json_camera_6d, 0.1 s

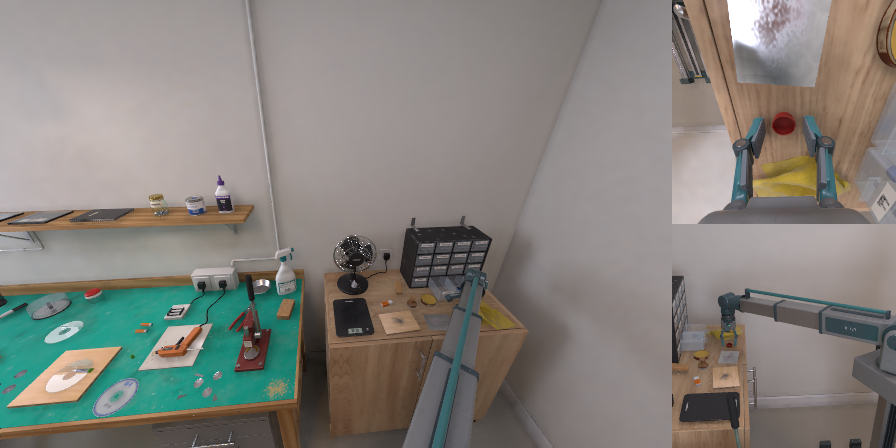R 590 434 1046, 0 90 43, -9 -43 90, 49. Base. Camera 861, 0 -90 -43
{"arm": {"position": [0.590, 0.434, 1.046], "rotation": [-0.996, 0.039, -0.081, -0.090, -0.428, 0.899], "gripper": 0.049}, "base": [0.000, 0.000, 0.000]}

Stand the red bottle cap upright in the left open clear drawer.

{"arm": {"position": [0.590, 0.437, 1.048], "rotation": [-0.996, 0.039, -0.081, -0.090, -0.428, 0.899], "gripper": 0.049}, "base": [0.000, 0.000, 0.000]}
